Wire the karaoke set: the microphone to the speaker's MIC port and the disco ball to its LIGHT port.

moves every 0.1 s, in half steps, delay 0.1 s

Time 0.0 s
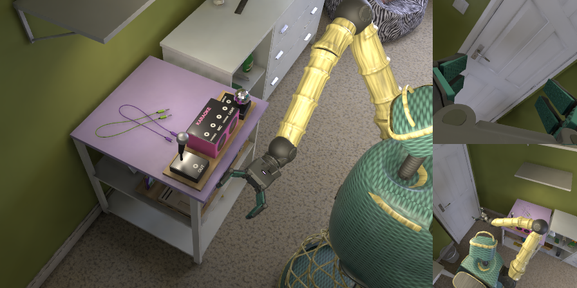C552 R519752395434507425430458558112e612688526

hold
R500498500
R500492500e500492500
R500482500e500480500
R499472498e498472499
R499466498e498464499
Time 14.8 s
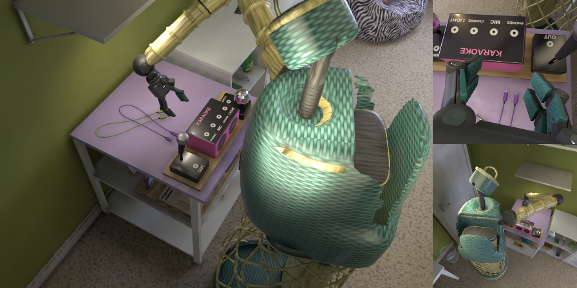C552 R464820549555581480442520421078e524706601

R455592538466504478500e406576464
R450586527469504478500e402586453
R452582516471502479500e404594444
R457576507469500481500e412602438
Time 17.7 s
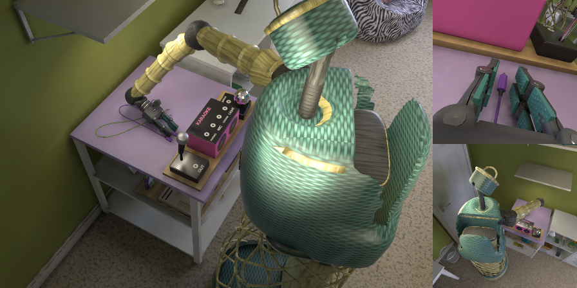C552 R455865555575542449443500418030e489749579

R504506498500500500472
hold
hold
hold
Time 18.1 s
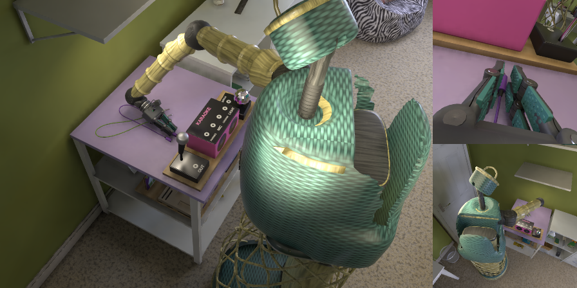C552 R455866555575542449443500418014e489749579

hold
hold
hold
hold
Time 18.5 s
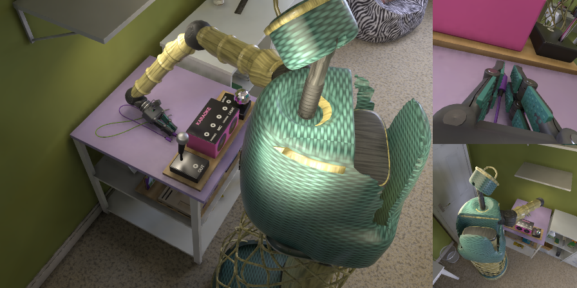C552 R455866555575542449443500418014e489749579

hold
hold
R501480498e513488513
R500450500
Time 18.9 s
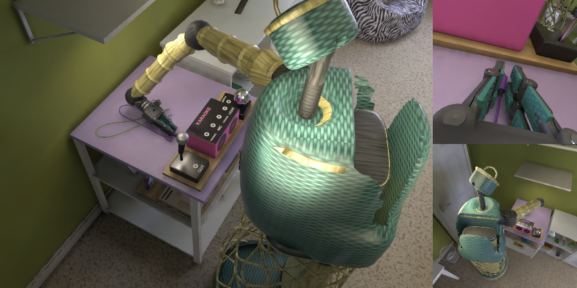C552 R455865554575542449443500418014e489749579

R503414502500500500500
R506392505e539426541
R517382511e552426547
R529384521e567428548
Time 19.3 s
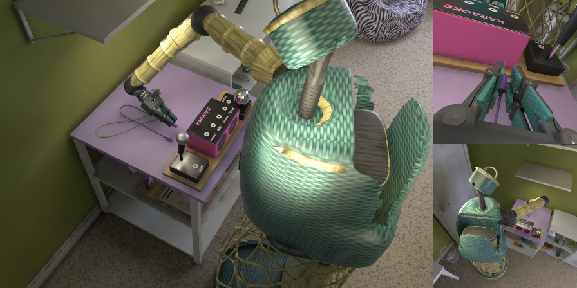C552 R456847555574543449443500418014e496737586

R547392534e581436549
R559404544498496499500
R565426546502480507500
R563446542508462516500
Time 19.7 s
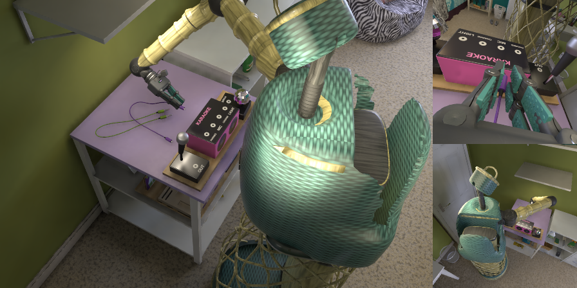C552 R467825563575544451445500416014e513723597

R558464536513448523500
R552474531512440527500e565470521
R549484531508438529500
R549490531504438531500
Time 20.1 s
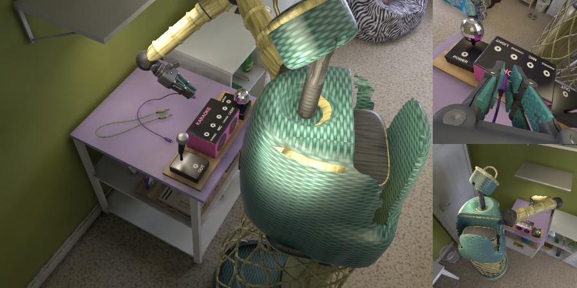C552 R479818571578561485481499402014e528714602

R548494530500438533500
R547496527497436533500
R546500526494438531500
R544502525489440530500
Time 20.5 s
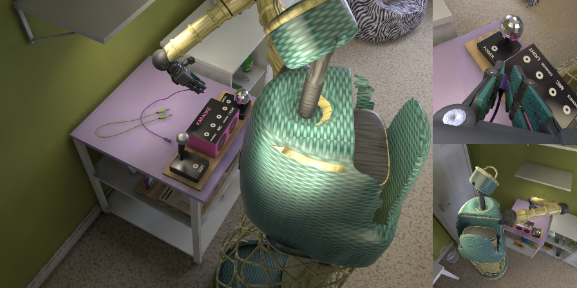C552 R489817578560579516527499404014e549713607

R540504524488442529500
R538506523486446524500
R537508521483446522500e654568479
R538510523481444521500e651560467
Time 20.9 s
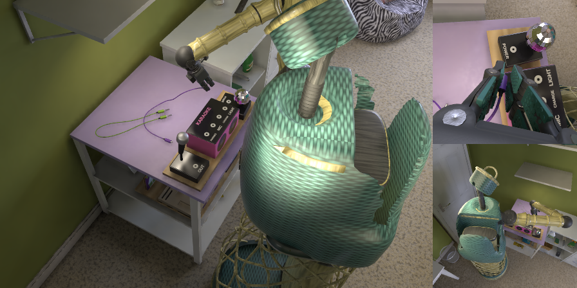C552 R497818583533591527565499424014e581724607

R539510525479444519500
R534510524476446517500
R533512523473446515500
R531514522473444512500
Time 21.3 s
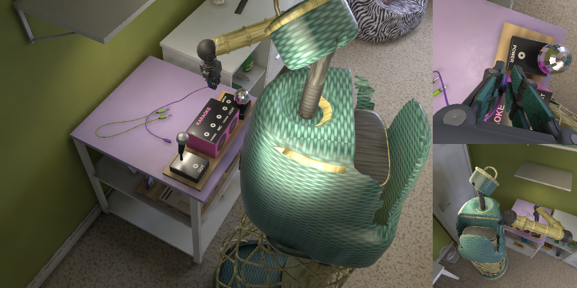C552 R505821588510598519590499457014e611735599

R531516522471444508500
R528518522471444505500e551514471
R525518523470444502500e532508482
R527520521468442498500e509502495
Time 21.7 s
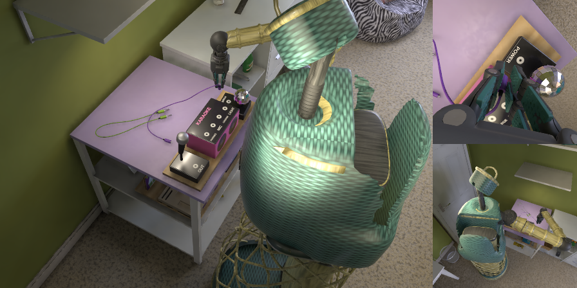C552 R511824593501600499600499498014e628740591

R525522520467440494500
R521524519469438491500
R516526515472440488500
R511526511474444485500
